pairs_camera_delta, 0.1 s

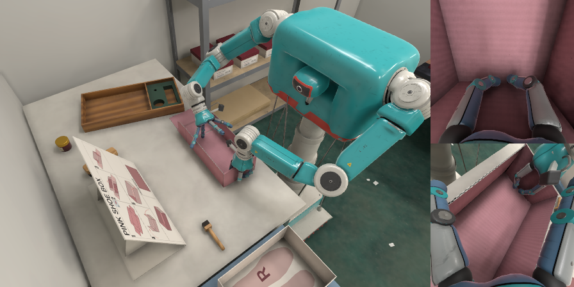R -6 -19 1156, 42 89 16, -81 45 -38, 126, tips 0 -97 107, 104 0 100, 0 101 104, -103 0 102. L 97 123 1102, -5 66 75, 17 -73 66, 21, tips 0 20 125, 13 0 124, 0 -15 124, -16 0 125. Base. Camera 927, 0 -66 -75

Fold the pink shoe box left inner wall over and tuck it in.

R: position x=-1 y=+3 z=+3 rotation rx=-0.4 ry=+0.1 rz=-0.1 thumb thumb_x=-1 thumb_y=+3 thumb_z=+3 index index_x=+1 index_y=+0 index_z=-2 middle middle_x=+0 middle_y=+0 middle_z=+0 ring ring_x=+0 ring_y=+0 ring_z=+0 | L: position x=+6 y=+9 z=+13 rotation rx=+0.4 ry=+3.0 rz=-2.7 grip=-17 thumb thumb_x=+0 thumb_y=+4 thumb_z=+3 index index_x=-1 index_y=+0 index_z=+0 middle middle_x=+0 middle_y=+11 middle_z=-5 ring ring_x=+12 ring_y=+0 ring_z=-6 | base forward=+0 left=+0 turn_left=+0.0
